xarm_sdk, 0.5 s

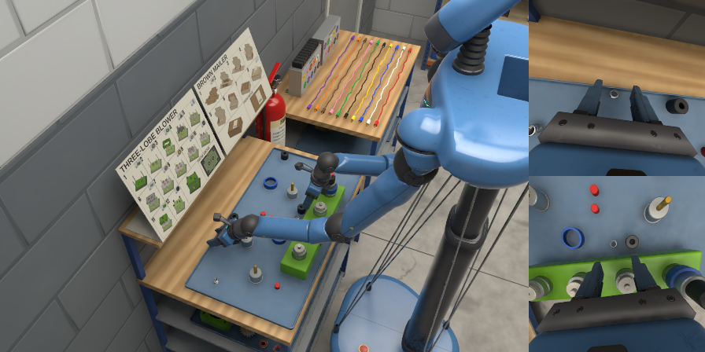R 432 0 131, 26 2 -97, 7 -100 -1, 51. L 702 257 64, 71 -3 -71, -5 -100 0, 51. Base. Camera 41 1214 1557, 30 -63 -71, -91 -41 -2
right.set_servo_cartesian([431.7, -0.3, 131.1, -179.6, -15.1, 3.6])
right.set_gripper_position(463)
left.set_servo_cartesian([701.9, 257.0, 64.2, 179.9, -45.0, -2.5])
left.set_gripper_position(459)
base.move(0.0, 0.0, 0.0)

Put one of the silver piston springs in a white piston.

right.set_servo_cartesian([468.4, 12.2, 75.9, -180.0, -8.3, -7.6])
left.set_servo_cartesian([702.2, 257.0, 64.0, 179.8, -45.0, -2.5])
base.move(-0.1, 0.1, 0.0)
